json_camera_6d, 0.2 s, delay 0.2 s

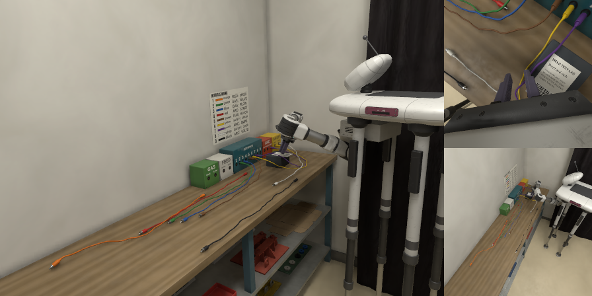R 371 21 1955, -36 92 17, -18 -25 95, 26. Base. Camera 668, -7 -96 -26
{"arm": {"position": [0.371, 0.021, 1.955], "rotation": [-0.914, -0.313, -0.259, -0.185, -0.248, 0.951], "gripper": 0.026}, "base": [0.000, 0.000, 0.000]}

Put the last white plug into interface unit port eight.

{"arm": {"position": [0.349, 0.048, 1.856], "rotation": [-0.860, -0.269, -0.434, -0.388, -0.208, 0.898], "gripper": 0.026}, "base": [0.000, 0.000, 0.000]}
